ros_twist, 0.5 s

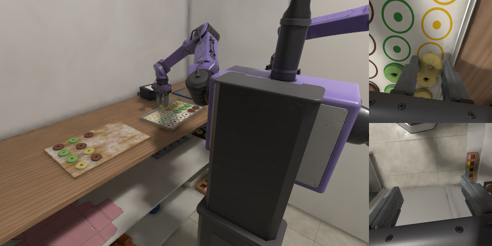R 355 56 267, 0 0 -100, 0 100 0, 94. L 339 653 56, 0 0 -100, -1 100 0, 38. Base. Camera -547 -98 534, 74 50 -46, 57 -82 2

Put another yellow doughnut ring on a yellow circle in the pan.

right_twist: {linear: {x: 0.000, y: 0.000, z: 0.000}, angular: {x: 0.00, y: 0.00, z: 0.00}}
right_gripper: {position: 0.094}
left_twist: {linear: {x: -0.001, y: 0.000, z: -0.050}, angular: {x: 0.00, y: 0.00, z: 0.00}}
left_gripper: {position: 0.037}
cmd_vel: {linear: {x: 0.000, y: 0.000}, angular: {z: 0.000}}
